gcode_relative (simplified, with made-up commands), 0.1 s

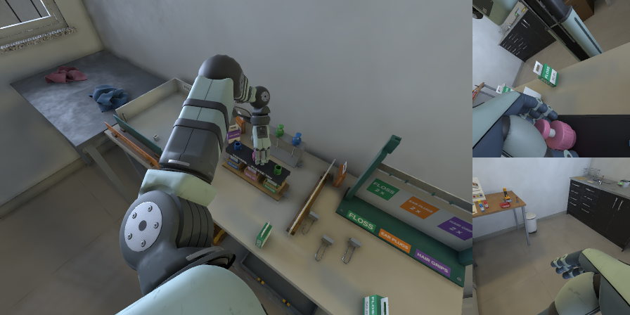R 468 -372 1324, 63 -26 -73, -57 -79 -21, 81, tips 13 -10 103, 18 89 104, 3 90 105, -11 90 102. L 413 438 945, 0 -1 -100, 41 91 -1, 46, tips 13 -9 104, 17 -68 106, 3 -67 106, -10 -64 102. Base. Head 58 50. Camera 95 67 1515, 34 54 -77, 85 -53 0

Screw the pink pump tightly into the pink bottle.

T2 G91 G1 X0.0 Y0.0 Z0.0 A0.1 B0.3 C4.1 S55.7
T2 M100 (ring) 0.0 -1.9 0.1
